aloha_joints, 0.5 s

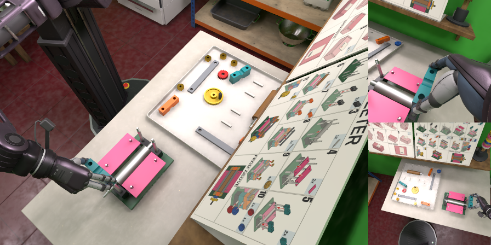R joints 97 127 -102 87 119 -51 -13, 220 -591 188, 22 36 -91, 86 -51 0, 81, tips 12 -6 104, 20 88 105, 5 87 105, -8 35 47, -18 35 43. Torso joints 671. Base. Camera 489 -757 802, -10 47 -88, 99 13 -4
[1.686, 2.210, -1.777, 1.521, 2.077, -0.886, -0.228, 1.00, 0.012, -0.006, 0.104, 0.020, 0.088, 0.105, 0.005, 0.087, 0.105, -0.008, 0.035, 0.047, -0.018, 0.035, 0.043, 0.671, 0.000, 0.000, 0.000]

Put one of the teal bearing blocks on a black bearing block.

[1.791, 2.213, -1.912, 1.458, 2.134, -0.858, -0.304, 0.82, 0.012, 0.013, 0.106, 0.019, 0.080, 0.107, 0.006, 0.077, 0.106, -0.009, 0.036, 0.047, -0.018, 0.035, 0.043, 0.671, 0.000, 0.000, 0.000]
